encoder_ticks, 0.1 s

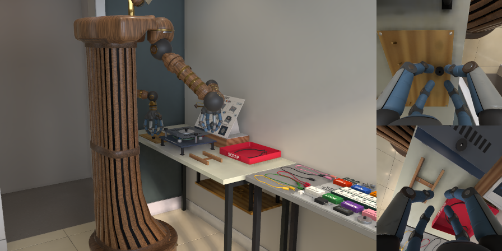R joints 79 55 -111 130 50 -98 76, 451 -264 188, 0 0 -100, 94 -35 0, 43, tips 0 -32 179, 32 0 179, 0 31 179, -32 0 179. L joints 95 56 -131 123 39 -81 84, 388 328 57, 0 0 -100, -78 -63 0, 43, tips 0 31 179, 31 0 178, 0 -31 178, -32 0 179. Torso joints 551. Base. Camera -1232 -2185 789, 60 77 -22, 79 -61 0
2948,2669,782,3528,2620,928,2908,43,0,-32,179,32,0,179,0,31,179,-32,0,179,3125,2683,558,3446,2490,1125,3009,43,0,31,179,31,0,178,0,-31,178,-32,0,179,551,0,0,2048

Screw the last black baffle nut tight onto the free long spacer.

2948,2669,782,3529,2620,927,2908,44,0,-31,178,32,0,179,1,31,179,-32,0,179,3125,2681,556,3441,2488,1128,3008,43,0,31,179,32,0,178,0,-32,178,-32,0,178,551,0,0,2048
